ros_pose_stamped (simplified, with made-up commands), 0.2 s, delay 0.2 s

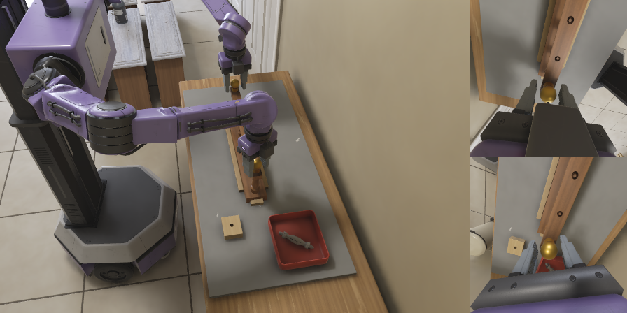R 568 -314 142, 0 0 -100, 80 60 0, 46. L 522 33 142, 0 0 -100, -97 -23 0, 46. Base. Camera 487 -1022 988, 2 66 -75, 100 -3 0
right_pose: {position: {x: 0.5678, y: -0.3143, z: 0.1416}, orientation: {x: 0.445, y: 0.895, z: 0.000, w: 0.002}}
right_gripper: {position: 0.0458}
left_pose: {position: {x: 0.5218, y: 0.0326, z: 0.1418}, orientation: {x: -0.783, y: 0.622, z: -0.001, w: 0.001}}
left_gripper: {position: 0.0459}
base: {forward: 0.0000, left: 0.0000, turn_left: 0.000}

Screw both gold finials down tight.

right_pose: {position: {x: 0.5684, y: -0.3145, z: 0.1414}, orientation: {x: 0.481, y: 0.876, z: 0.000, w: 0.000}}
right_gripper: {position: 0.0000}
left_pose: {position: {x: 0.5219, y: 0.0325, z: 0.1416}, orientation: {x: -0.756, y: 0.654, z: 0.000, w: 0.001}}
left_gripper: {position: 0.0002}
